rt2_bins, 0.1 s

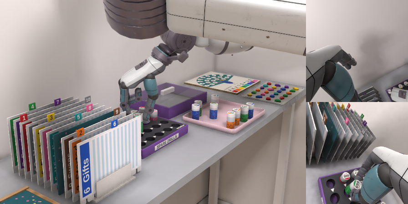R 827 -12 893, 0 0 -100, 75 66 0, 10, tips 21 36 153, 24 77 154, 9 55 79. L 832 67 1325, 0 0 -100, -100 0 0, 119, tips 22 14 152, 30 -130 154, 6 -130 154. Camera 145 890 1325, 54 -78 -33, -82 -57 0

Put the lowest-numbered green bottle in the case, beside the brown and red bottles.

0 128 128 128 128 128 128 255 128 128 128 128 128 128 128 128 128 128 128 128 128 128 128 0 128 128 128 128 128 128 128 128 128
